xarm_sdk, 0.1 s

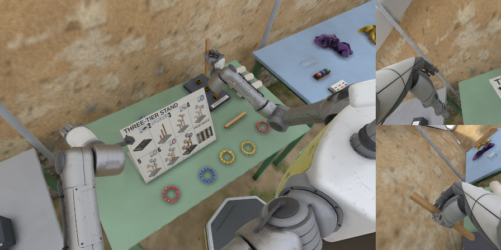R 756 -394 234, 96 -23 -16, -24 -97 1, 11, tips 17 39 133, 25 65 135, 6 66 135, -11 66 132. L 681 381 376, 37 0 -93, -93 0 -37, 104, tips 9 10 133, 25 -112 135, 6 -113 135, -11 -113 131. Base. Camera 217 466 1038, 33 -45 -83, -77 -64 4
right.set_servo_cartesian([756.2, -393.6, 233.8, 175.5, -80.5, -9.2])
right.set_gripper_position(88)
right.move_thumb(16.7, 38.6, 132.8)
right.move_index(24.6, 65.5, 134.9)
right.move_middle(6.4, 65.8, 135.0)
right.move_ring(-10.8, 65.7, 131.7)
left.set_servo_cartesian([681.4, 381.0, 376.1, -158.0, 0.0, -90.1])
left.set_gripper_position(850)
left.move_thumb(8.8, 9.9, 133.1)
left.move_index(24.9, -112.5, 134.8)
left.move_middle(6.5, -112.5, 135.3)
left.move_ring(-11.4, -113.1, 131.3)
base.move(0.0, 0.0, 0.0)

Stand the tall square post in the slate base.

right.set_servo_cartesian([779.3, -386.4, 217.2, 186.9, -81.7, -15.9])
right.set_gripper_position(0)
right.move_thumb(17.8, 57.1, 125.4)
right.move_index(23.1, 53.3, 130.7)
right.move_middle(6.7, 59.3, 132.9)
right.move_ring(-10.8, 63.7, 131.7)
left.set_servo_cartesian([681.3, 380.9, 376.2, -158.0, 0.0, -90.1])
base.move(0.2, -0.1, 0.0)
